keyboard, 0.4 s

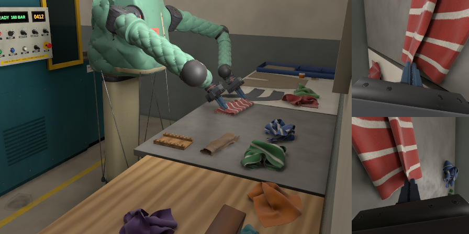R 289 555 1831, 57 72 -39, 59 -69 -41, 3. L 437 553 2034, 57 73 -38, -60 69 41, 3. Base. Camera 1393, 1 32 95, 100 -2 0

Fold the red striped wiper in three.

R> a6 f5 w4 k1 l1 z2 L> a6 f5 w4 k1 l1 z2
